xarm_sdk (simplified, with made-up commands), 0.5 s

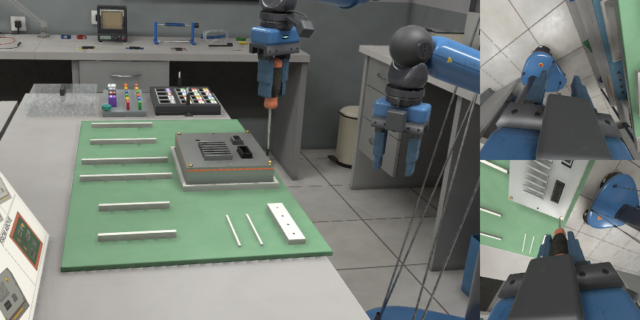R 607 115 1076, 0 0 -100, -84 -54 0, 30. L 401 270 967, 0 0 -100, 76 -65 0, 50. Base. Camera 919 1241 1342, -21 -92 -34, -98 20 5
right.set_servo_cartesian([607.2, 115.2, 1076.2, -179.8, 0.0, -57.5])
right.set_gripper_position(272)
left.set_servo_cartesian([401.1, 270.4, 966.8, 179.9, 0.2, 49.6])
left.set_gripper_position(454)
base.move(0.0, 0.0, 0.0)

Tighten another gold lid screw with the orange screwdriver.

right.set_servo_cartesian([608.2, 113.7, 1077.4, -180.3, -0.1, 6.3])
right.set_gripper_position(4)
left.set_servo_cartesian([400.7, 270.4, 967.1, 179.9, 0.1, 49.6])
base.move(0.5, 0.0, 0.0)
